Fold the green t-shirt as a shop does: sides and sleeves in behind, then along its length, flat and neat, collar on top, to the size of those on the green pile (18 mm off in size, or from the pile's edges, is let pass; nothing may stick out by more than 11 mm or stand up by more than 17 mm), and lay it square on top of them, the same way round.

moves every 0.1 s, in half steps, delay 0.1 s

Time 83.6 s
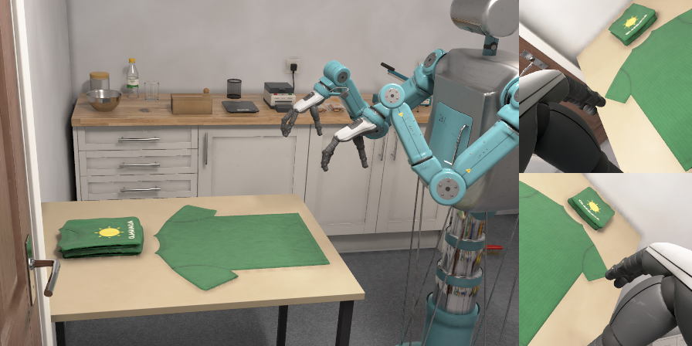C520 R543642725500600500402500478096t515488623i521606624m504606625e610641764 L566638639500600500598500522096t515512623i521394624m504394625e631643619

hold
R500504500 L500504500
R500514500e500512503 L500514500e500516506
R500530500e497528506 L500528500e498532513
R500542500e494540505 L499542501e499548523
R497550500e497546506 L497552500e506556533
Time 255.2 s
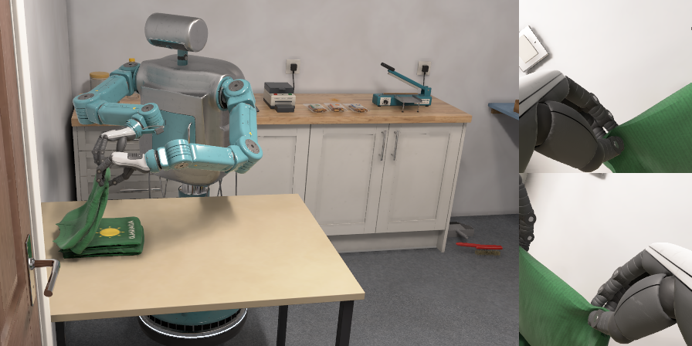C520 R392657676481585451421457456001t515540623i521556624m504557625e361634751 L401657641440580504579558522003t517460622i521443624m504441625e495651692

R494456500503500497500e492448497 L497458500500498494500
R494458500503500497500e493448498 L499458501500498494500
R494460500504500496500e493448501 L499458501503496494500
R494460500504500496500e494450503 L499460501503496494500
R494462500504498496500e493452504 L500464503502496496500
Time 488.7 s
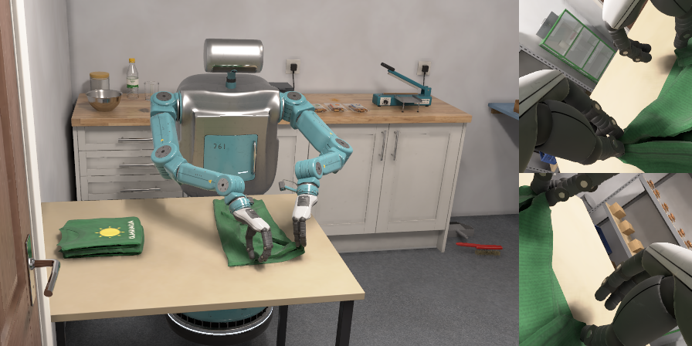C520 R509705632503595469570476432031t515524624i521570625m504569626e435665709 L540702646507598483520515597000t514462625i522450626m504453626e575664742

R493464501
R474474502506506497500
R456480503509508498500
R442488505511508498500
R437492506511506498500
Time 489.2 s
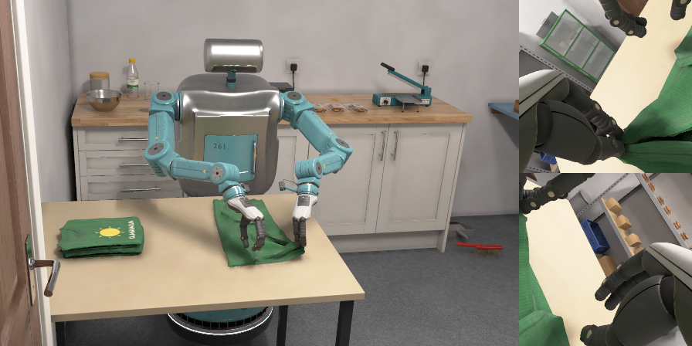C520 R502698633504597474566478428031t515524624i521570625m504569626e427664707 L540702646507598483520515597000t514462625i522450626m504453626e575664742

R439494505511506498500
R443496503511506498500
R448498502510506499500
R453498502507506499500
R460498501507506499500
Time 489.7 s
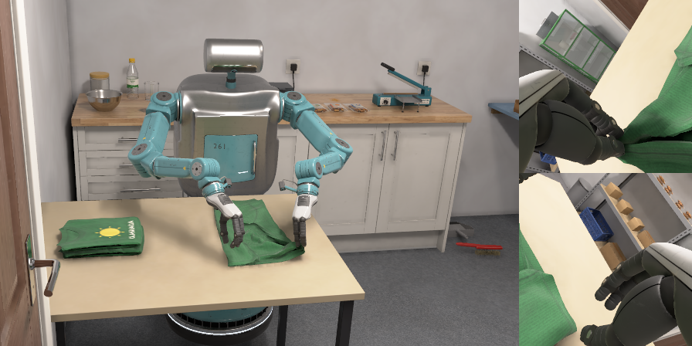C520 R487697634505598482561483423031t515524624i521570625m504569626e416665708 L540702646507598483520515597000t514462625i522450626m504453626e575664742

R467500500506504497500e473494500
R480502499e483494499
hold
hold
L499490499497502500500
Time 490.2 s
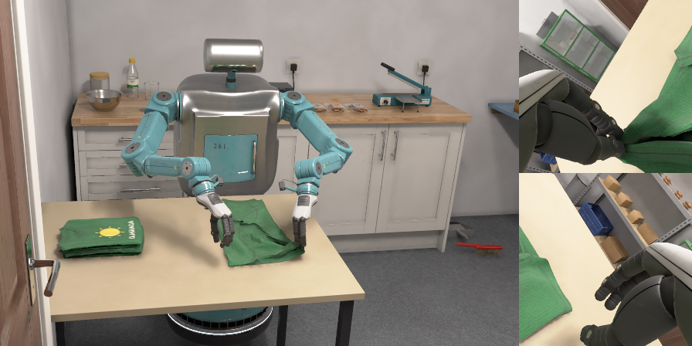C520 R483697634505599485560485421031t515524624i521570625m504569626e412664708 L540702646507598483520515597000t514462625i522450626m504453626e575664742

L496482496496504501500
L495476491494504500500
L490478490493506498500
L485486490494508497500
L481494488496510498500
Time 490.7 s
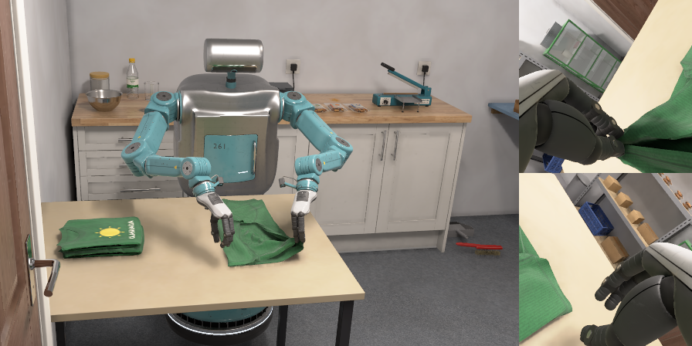C520 R483697634505599485560485421031t515524624i521570625m504569626e412664708 L538697644507597478525519595000t514462626i522450626m504453626e575662741

L476502486497512497500
L471506486499512496500
L465510486499514496500
L465512486499514496500
L468514489500512494500
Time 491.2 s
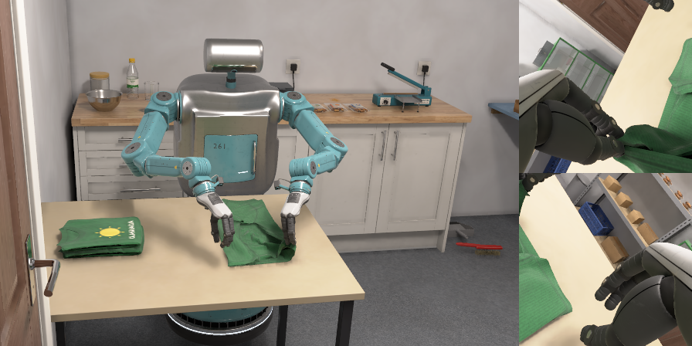C520 R483697634505599485560485421031t515524624i521570625m504569626e412664708 L530698640507597476536520591000t514462626i522450626m504453626e569662738

L471518489502510493500
L475522491503510494500
L476524492503510494500
L480524494502508496500
L483524497500508497500
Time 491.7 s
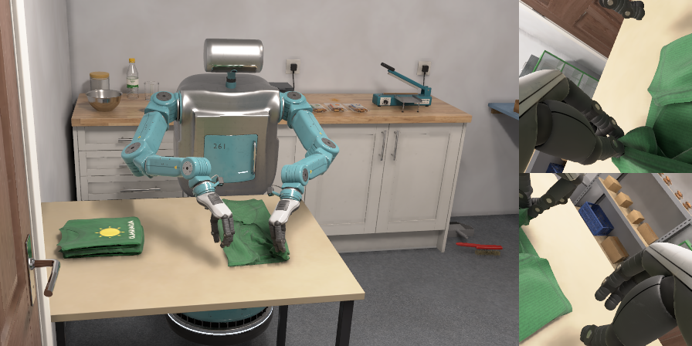C520 R483697634505599485560485421031t515524624i521570625m504569626e412664708 L524704638510597477545516588000t514462626i522450626m504453626e561662735

L487526498501506499500
L493524498
L496514498500502500500
hold
hold
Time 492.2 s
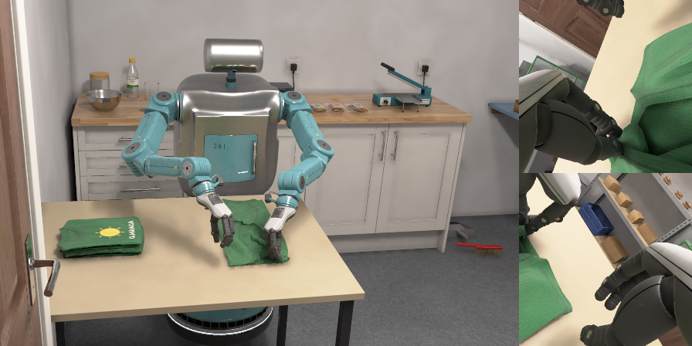C520 R483697634505599485560485421031t515524624i521570625m504569626e412664708 L522708637510597477548515587000t514462626i522450626m504453626e558663735

hold
L497500500
L494500500
L493502501
L493502501
hold
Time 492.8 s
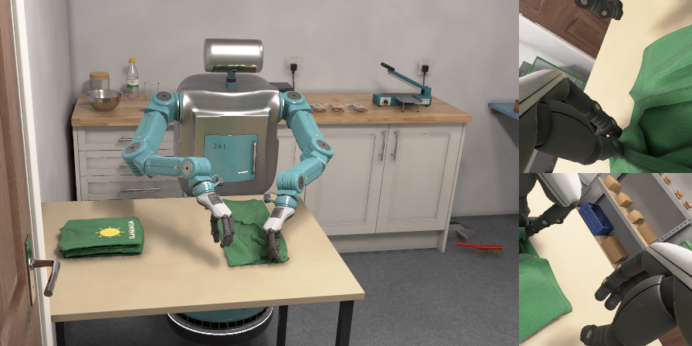C520 R483697634505599485560485421031t515524624i521570625m504569626e412664708 L521709638510597477548515587000t514462626i522450626m504453626e558664734

hold
hold
L496500498499500501500t502485495i498508497m500503498
L493500495497502503500t501496498i499497500m499493500
L492500494494502503500t501509499i500485500m500485500
L495500494494502503500t501514499i499485500m500482500
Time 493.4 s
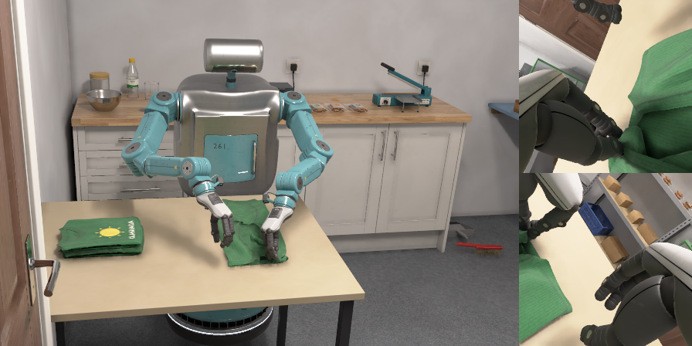C520 R483697634505599485560485421031t515524624i521570625m504569626e412664708 L519708637509597475548517586001t514462625i522447627m504446625e557664734

L493500495494502503500t501515500i499483499
L493500495496502504500t500508500i499490499m500491500
L492500494494504503500i500495500
L492500494494504503500
L492500494494502503500
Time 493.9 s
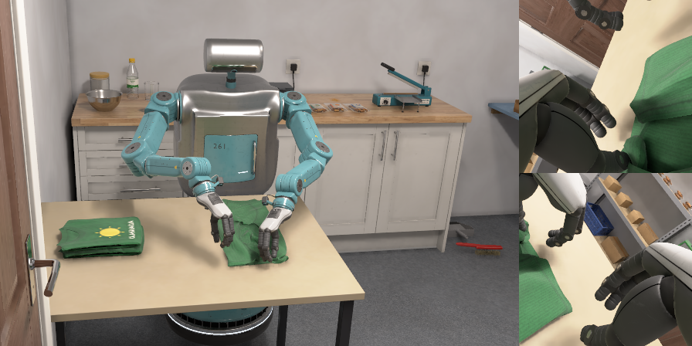C520 R483697634505599485560485421031t515524624i521570625m504569626e412664708 L518708635506595470550523584030t515476625i521430626m504431625e557665735

L492500494496502504500
L493500493496502504500
L495496494494502503500
L497482497
L499464499
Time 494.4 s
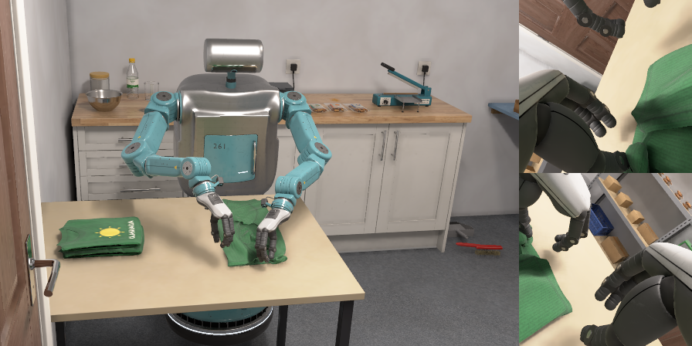C520 R483697634505599485560485421031t515524624i521570625m504569626e412664708 L516707634503594467550527582031t515476625i521430626m504431625e556666735

L500458500501498501500
L504464502504496502500
L514476509508490503500
L524482514511484503500e524486502
L532488520513480505500
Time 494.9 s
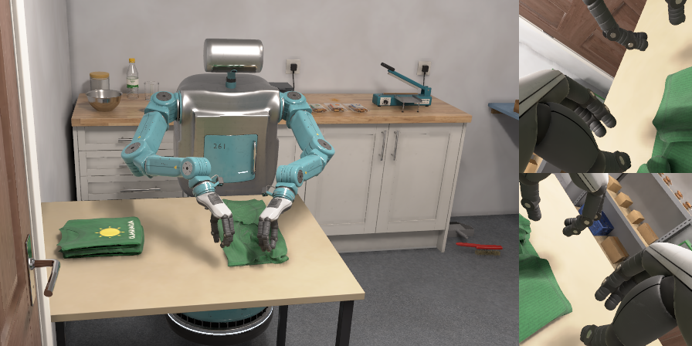C520 R483697634505599485560485421031t515524624i521570625m504569626e412664708 L518699636503596471544524586031t515476625i521430626m504431625e560662734

L536492521513480505500
R500498500 L536496521513482505500
L533498521512482508500
L528500518511482506500
L526502517510484505500
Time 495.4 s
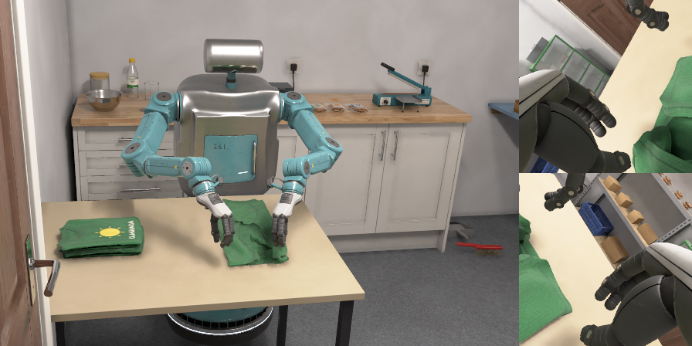C520 R483697634505599485560485421031t515524624i521570625m504569626e412664708 L527698641502598482528516595031t515476625i521430626m504431625e566662736

L522502515510486505500
L519502512507490505500
L511500506504494502500
hold
L497500500500500500500
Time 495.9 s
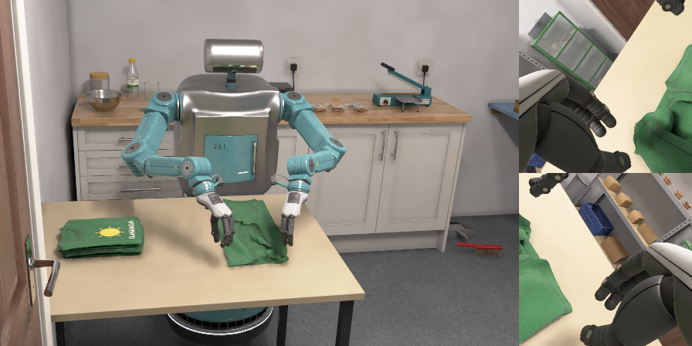C520 R483697634505599485560485421031t515524624i521570625m504569626e412664708 L531698644501599488520512597031t515476625i521430626m504431625e569662737

hold
hold
hold
L493500507500508497500
L487500512500516494500
L482502519499522490500
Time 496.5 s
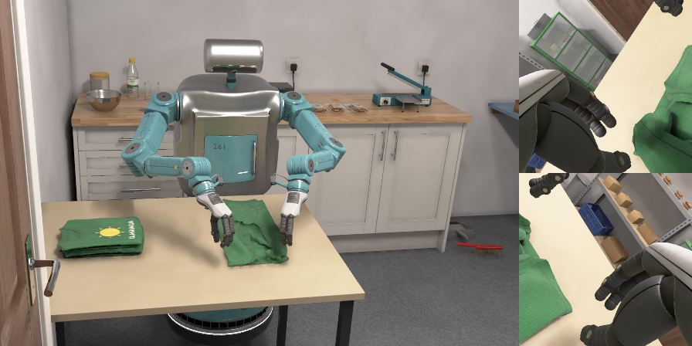C520 R483697634505599485560485421031t515524624i521570625m504569626e412664708 L529698645501599487524512596031t515476625i521430626m504431625e569662738

L481502520498524489500
L478502520499528487500
L478502520499532487500
L479504519498534486500
L481508518498534486500
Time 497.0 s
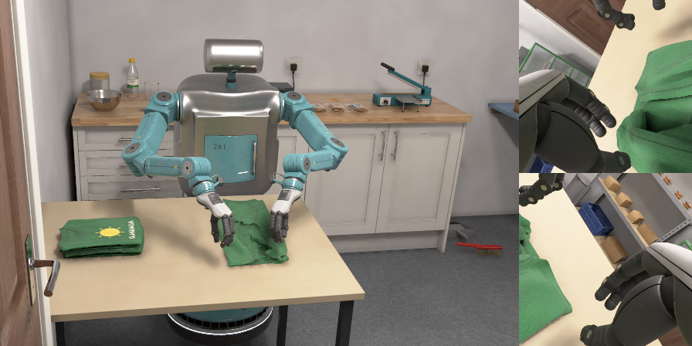C520 R483697634505599485560485421031t515524624i521570625m504569626e412664708 L525699650509598484548510587031t515476625i521430626m504431625e571662739

L484510515499536484500
L487510512499536484500
L490510510499534484500e499490496
L493514507499530487500e497492497
L497524503499522490500
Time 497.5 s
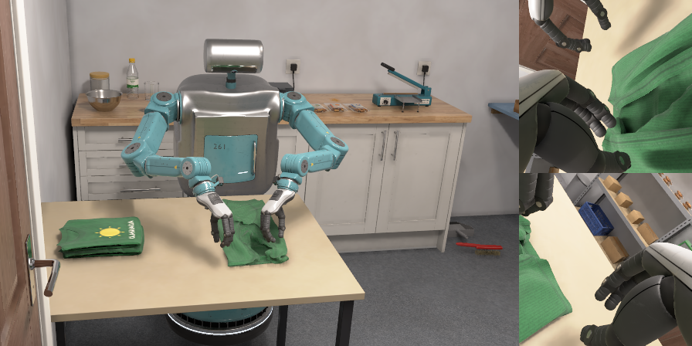C520 R483697634505599485560485421031t515524624i521570625m504569626e412664708 L521701653517596479573502568031t515476625i521430626m504431625e571661738

L499536501499512496500
L500542500
L500538500500502500500
L500522500
L500510500
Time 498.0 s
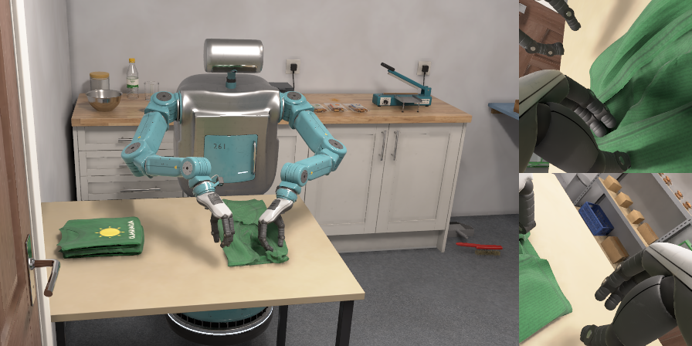C520 R483697634505599485560485421031t515524624i521570625m504569626e412664708 L521710653518595476579500562031t515476625i521430626m504431625e569665739

hold
hold
hold
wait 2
L501498501493500510500t500493500i500506500m500505500
L506496503487500518500
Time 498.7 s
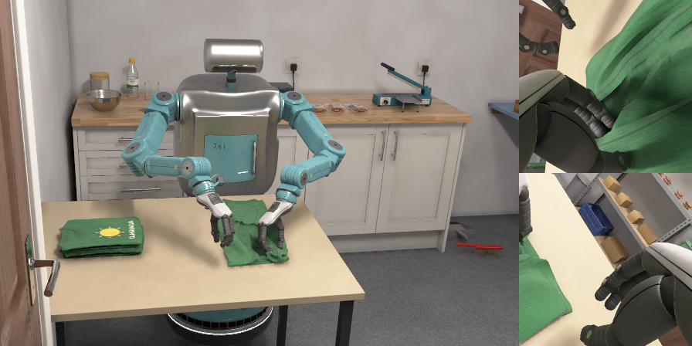C520 R483697634505599485560485421031t515524624i521570625m504569626e412664708 L521710653516595475579503562028t515475625i521432626m504432625e570666740

L507496505488500514500t500494500i500506500m500505500
L506498503t500499500i500502500m500501500
L503498503t500494498i500505498m500502499
L504500504t501489497i500508498m500504499
L504500504t501487496i500509497m500505498
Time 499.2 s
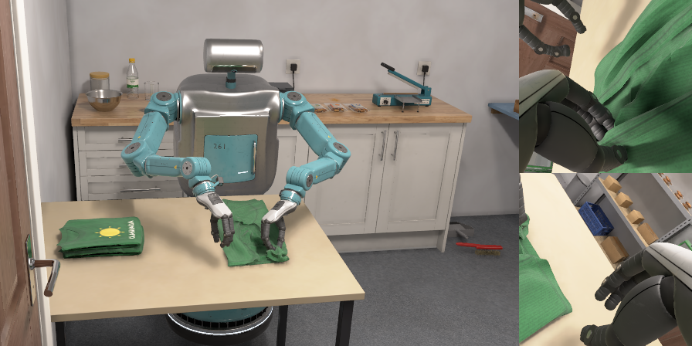C520 R483697634505599485560485421031t515524624i521570625m504569626e412664708 L522710654510595470578511561011t515465623i521441624m504437625e574668743

L503500503
L501500501m500502499
Lm500501500
hold
Lt500496499i499503499
Lt500497500i499503500
Lt500498500i500502500
Lt501495499i500504499m500501500
L503500500t501494498i500505498m500502500
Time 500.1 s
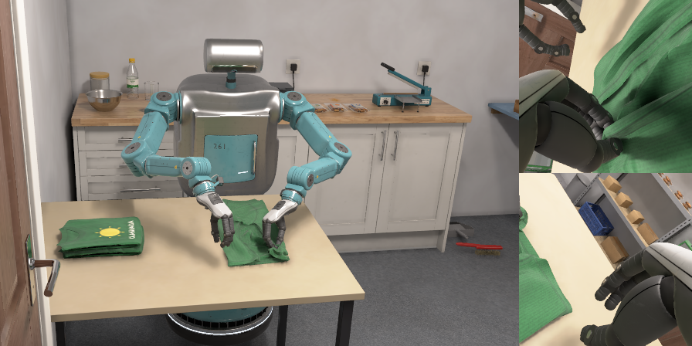C520 R483697634505599485560485421031t515524624i521570625m504569626e412664708 L523710654510595470578511561002t516460622i521443624m504441624e575668743

L504500502t501494498i500506498
Lt501494498m500502500
hold
Lt500493498
Lm500501500
Li499506498
Li499507498m500502499
hold
Lt501493498
Lt501492497
hold
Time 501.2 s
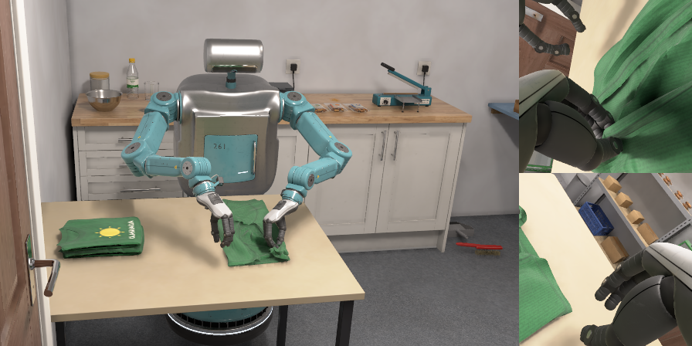C520 R483697634505599485560485421031t515524624i521570625m504569626e412664708 L523710654510595470578511561000t516459623i521444625m504444624e575668743

L500498500i500507498m500502500
L500492500
L500484500
L503478500i499508497
L504474499t501491497
L506472500501500499500
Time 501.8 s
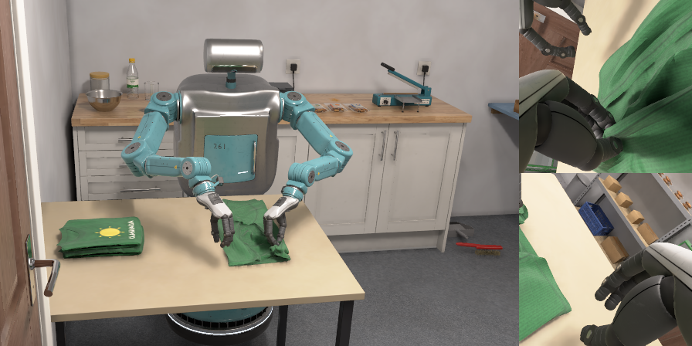C520 R483697634505599485560485421031t515524624i521570625m504569626e412664708 L524706654510595470578511561000t515459623i521444625m504445624e576666743

L506470500
L507470502503500497500
L510470502503500497500
L511470503503500497500
L511472503503500497500
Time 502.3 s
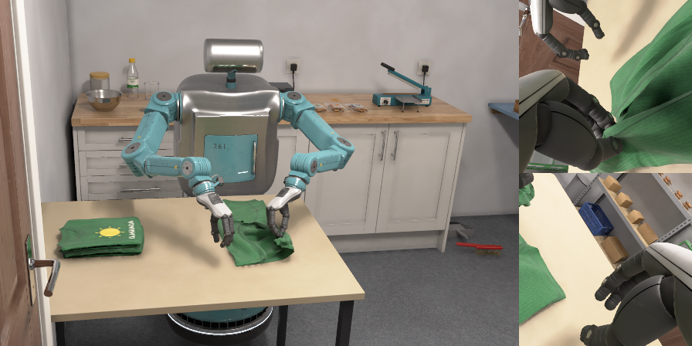C520 R483697634505599485560485421031t515524624i521570625m504569626e412664708 L526698655512595472578508562000t515459623i521444625m504445624e577662742

L513476502503500497500
L513480502503500497500
L513484502
L510486502501500499500
L507492502
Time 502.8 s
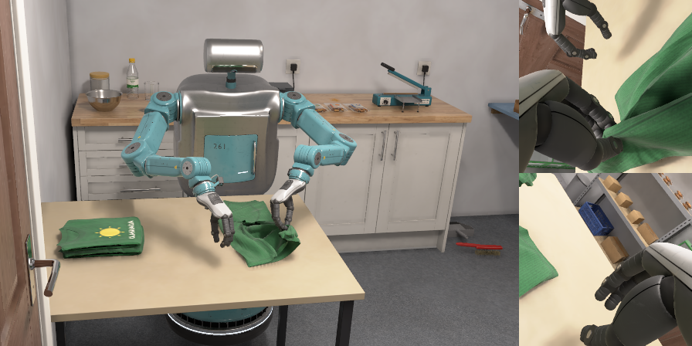C520 R483697634505599485560485421031t515524624i521570625m504569626e412664708 L529693656514595474579505562000t515459623i521444625m504445624e578659742

hold
hold
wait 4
R507500505503500500500
R515502508506500500500
R521502511508500500500
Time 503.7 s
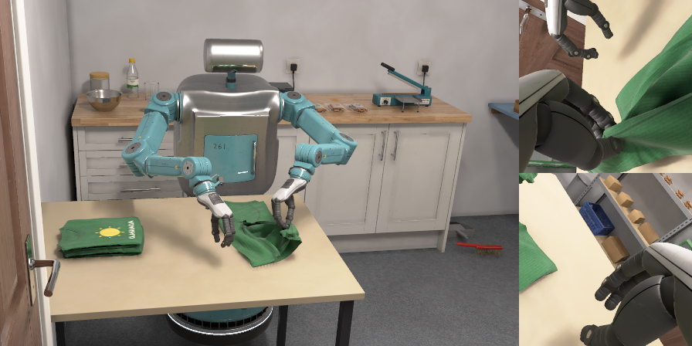C520 R484697635505599487560486421031t515524624i521570625m504569626e413664708 L529693656514595474579505562000t515459623i521444625m504445624e579659742

R525504512510500499500
R529504514510500499500
R529508514510500499500
R531512515511498498500
R531516515511498498500
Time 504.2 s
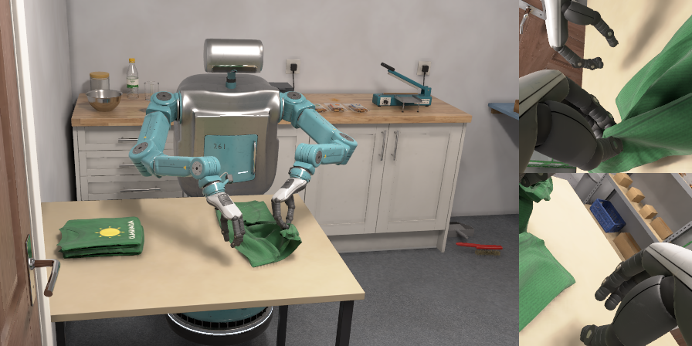C520 R491699639507600496560493420031t515524624i521570625m504569626e420664707 L529693656514595474579505562000t515459623i521444625m504445624e579659742

R533516515513500499500
R531518515513500499500
R529520514510500499500
R528524512507500499500
R526528514
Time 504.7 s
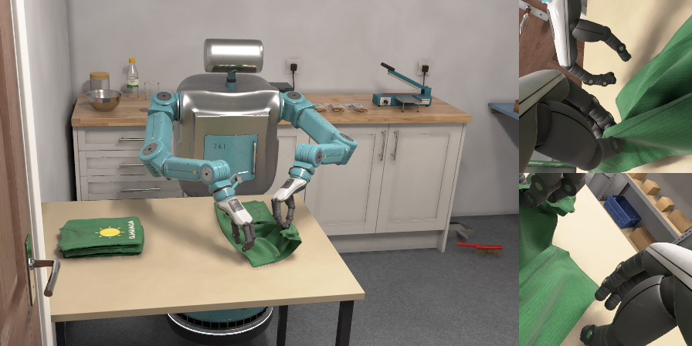C520 R499704643508600506560500420031t515524624i521570625m504569626e427664707 L529693656514595474579505562000t515459623i521444625m504445624e579659742

R522532512
R518532511
R515528508
R510518505
hold
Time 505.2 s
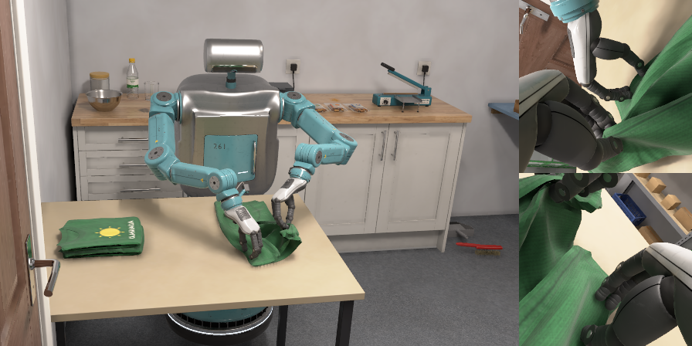C520 R504711645508600506560500420031t515524624i521569625m504569625e431667709 L529693656514595474579505562000t515459623i521444625m504445624e579659742

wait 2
Rm500501500
hold
Lt501494498i500506498
L500498500t500496499i500504499m501500500
Ri501500501 L500496500t500498499i500503499
Rm500501501 Lt500499500m500499500
L500496500i499502499
